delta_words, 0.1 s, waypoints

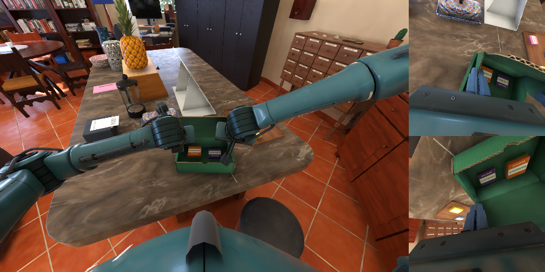R 93 380 388, 3 82 58, -99 -7 15, 2. L -87 376 384, -4 75 66, 98 -8 15, 2. Base. Head 0 43. Camera 508, 0 68 73, 100 0 0

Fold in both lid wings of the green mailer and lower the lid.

R right 2 down 29 near 13 tipaway 14 ccw 1 tipright 1 open 1 L left 3 down 32 near 12 tipaway 14 cw 1 tipleft 1 open 1 B500500500 E501500
